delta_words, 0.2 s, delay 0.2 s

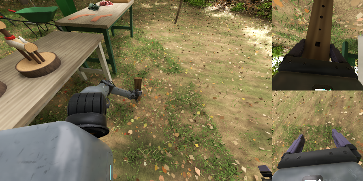R 580 537 -74, 71 64 29, 27 13 -95, 94. L 20 897 686, 13 64 75, -99 0 17, 82. Base. Head 80 52. Camera 1147, 0 79 61, 100 0 0

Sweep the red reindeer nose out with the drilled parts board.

R away 1 L left 5 up 2 near 14 close 10 B500500500
